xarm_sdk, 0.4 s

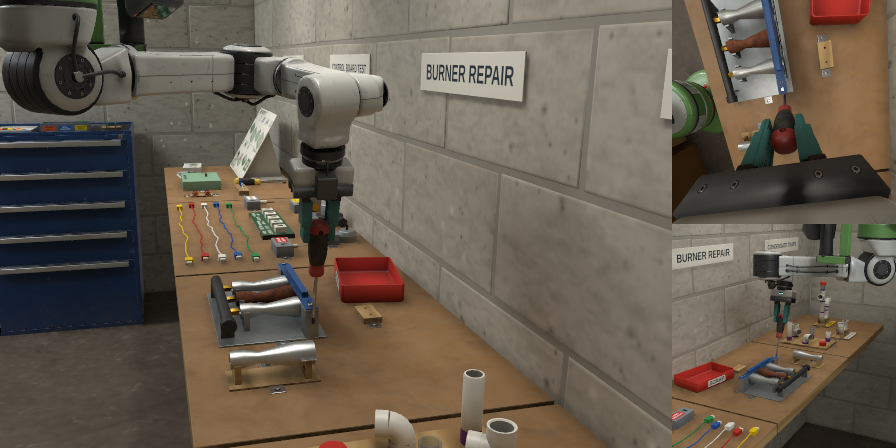R 722 -70 206, 0 23 -97, 100 -1 0, 31. Base. Camera 476 -1125 481, 25 94 -23, 97 -25 1
arm.set_servo_cartesian([722.0, -69.8, 205.8, -179.7, -13.2, 89.6])
arm.set_gripper_position(281)
base.move(0.0, 0.0, 0.0)

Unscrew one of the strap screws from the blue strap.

arm.set_servo_cartesian([721.9, -62.1, 232.8, -177.2, -7.3, 69.4])
arm.set_gripper_position(2)
